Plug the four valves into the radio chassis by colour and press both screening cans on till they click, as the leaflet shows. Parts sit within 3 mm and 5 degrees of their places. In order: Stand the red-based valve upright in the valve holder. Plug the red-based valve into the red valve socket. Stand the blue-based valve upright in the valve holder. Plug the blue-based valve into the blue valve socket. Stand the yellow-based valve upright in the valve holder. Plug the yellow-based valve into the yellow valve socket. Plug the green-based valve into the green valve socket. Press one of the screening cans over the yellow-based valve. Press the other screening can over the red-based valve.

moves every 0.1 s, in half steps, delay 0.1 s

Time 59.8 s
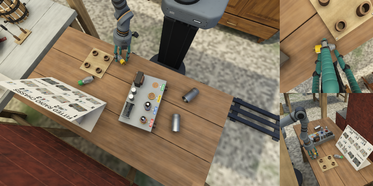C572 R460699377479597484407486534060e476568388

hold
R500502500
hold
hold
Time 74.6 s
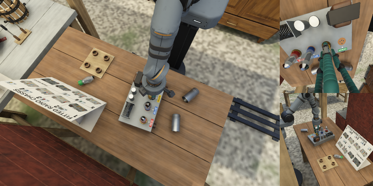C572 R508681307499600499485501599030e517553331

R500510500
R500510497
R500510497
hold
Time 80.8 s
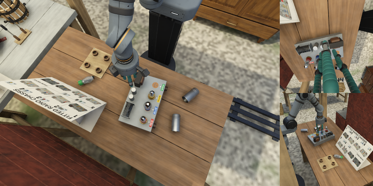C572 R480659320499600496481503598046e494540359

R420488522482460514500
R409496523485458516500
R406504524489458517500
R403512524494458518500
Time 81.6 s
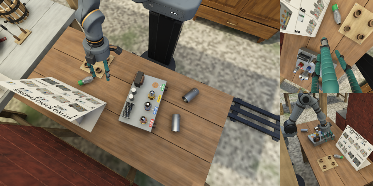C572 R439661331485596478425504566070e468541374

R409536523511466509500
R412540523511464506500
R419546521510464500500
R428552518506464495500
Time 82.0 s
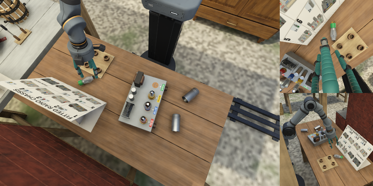C572 R420669336486597482410495544070e453552376

R443558512505466491500
R458560506500468490500
R473556499499476492500
R484548498496484495500
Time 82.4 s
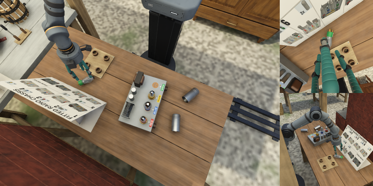C572 R408682338497598483402501521070e440567377

R495532496497492498500
R497516498
R500506497
hold
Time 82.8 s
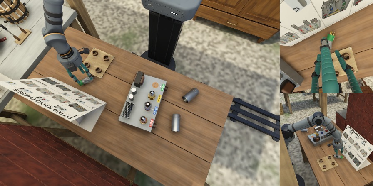C572 R407688338501598482401503515070e437572377

hold
hold
hold
R500512500
R498524499498500499500
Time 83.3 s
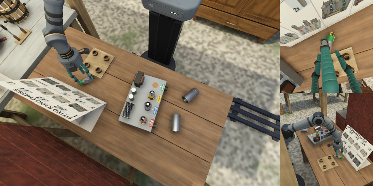C572 R407688337500598481401503515070e438571377

R498538496
R498546493
R500538493
R501524496500502500470
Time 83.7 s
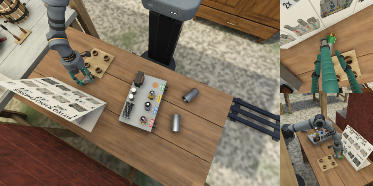C572 R407697336501598481401504515070e435579375

R500510497
R498506499
R498502499
hold
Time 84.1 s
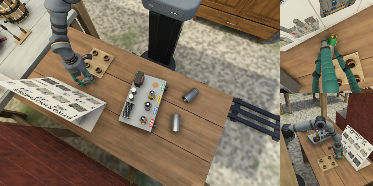C572 R407699336501598481401504516059e435581374

hold
hold
hold
R500500500
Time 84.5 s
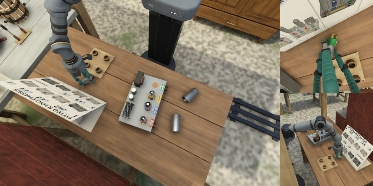C572 R407699336501598481401504516052e435581374

hold
hold
R500492500
R502482501500498500500
R504464501503492502500
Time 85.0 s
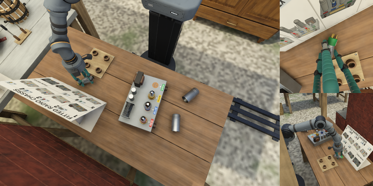C572 R407698336501598481401504516052e436579374

R510448500508484503500
R521434499515472507500
R533428500523460510500
R550428501530448513500
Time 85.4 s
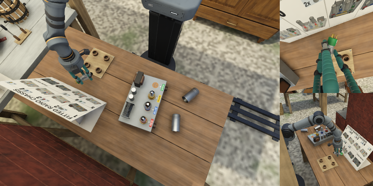C572 R410686336499599487400499500052e440572373

R566432500538440516500
R574440499541438519500
R580448498544438521500
R582456498544442521500
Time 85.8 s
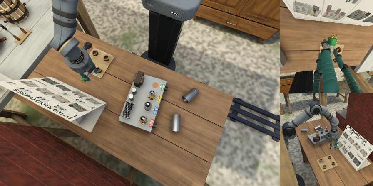C572 R424672336487599511410493456052e455559365

R582462495543444523500
R580468494542444524500
R582470495541444526500
R582474495539444528500
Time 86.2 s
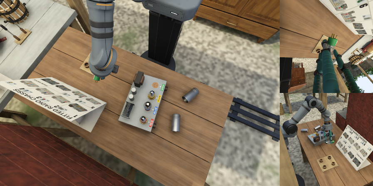C572 R442665335462588529438499422052e477555353

R582476492536444528500
R582478492536444528500
R582482492535444530500
R581484489534444531500e628536477
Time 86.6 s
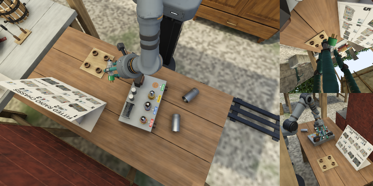C572 R461659334430567526479516404052e510558343

R581486489532444530500
R577490491529446528500
R576494490526448528500
R577496488528448529500
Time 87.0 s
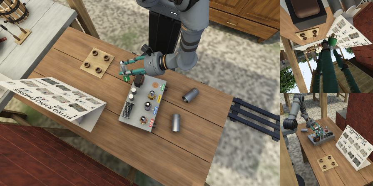C572 R479657332411545505513537408052e537567342

R580498488528446529500
R579504490528446529500
R579508490526446528500
R577514488526446528500
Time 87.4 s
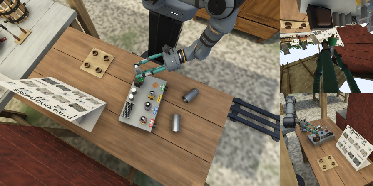C572 R496657329407526474537560429052e565579350

R571522489526446528500
R563534490526448528500
R553542493525454524500
R539546495519466517500
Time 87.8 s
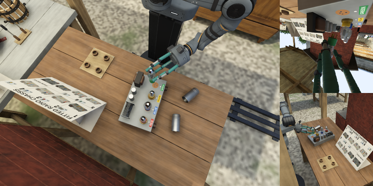C572 R510664327419515443544580459052e583596364

R525546497516476512500
R512534497510486507500
R504520498
R500510500
